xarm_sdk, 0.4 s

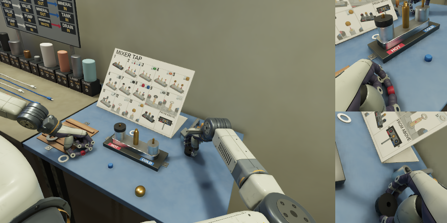R 649 -198 20, 0 0 -100, 76 64 0, 39, tips 15 18 124, 24 73 125, 6 72 125, -10 41 57, -22 41 52. L 412 157 -2, -16 -44 -88, -94 34 0, 5, tips 18 -32 106, 18 -60 108, 6 -44 63, -10 -41 57, -22 -41 51. Base. Camera 38 -308 576, 79 31 -53, 43 -89 12
right.set_servo_cartesian([649.2, -198.4, 20.4, -179.9, -0.1, 130.2])
right.set_gripper_position(349)
right.move_thumb(14.7, 18.4, 124.4)
right.move_index(24.1, 73.2, 125.3)
right.move_middle(6.3, 72.4, 125.4)
right.move_ring(-9.6, 41.2, 57.2)
right.move_little(-21.5, 40.7, 52.0)
left.set_servo_cartesian([412.3, 156.8, -1.9, -179.9, -28.0, -109.8])
left.set_gripper_position(43)
left.move_thumb(17.9, -32.3, 106.5)
left.move_index(18.1, -59.9, 108.0)
left.move_middle(6.4, -44.4, 63.0)
left.move_ring(-10.2, -41.5, 56.9)
left.move_little(-21.7, -41.2, 51.3)
base.move(0.0, 0.0, 0.0)

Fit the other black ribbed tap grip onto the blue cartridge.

right.set_servo_cartesian([623.8, -170.9, 72.9, -180.0, -0.1, 130.1])
right.set_gripper_position(221)
right.move_thumb(15.7, 30.2, 122.4)
right.move_index(23.5, 66.7, 124.3)
right.move_middle(6.1, 66.7, 124.0)
right.move_ring(-10.6, 42.6, 55.6)
right.move_little(-21.5, 41.7, 51.0)
left.set_servo_cartesian([412.1, 156.8, -1.7, -179.8, -28.0, -109.8])
left.set_gripper_position(0)
left.move_thumb(18.1, -37.0, 104.5)
left.move_index(19.2, -53.1, 105.0)
left.move_middle(6.4, -44.6, 62.7)
left.move_ring(-10.5, -41.8, 56.7)
left.move_little(-21.3, -41.4, 50.7)
base.move(0.0, -0.1, 0.0)
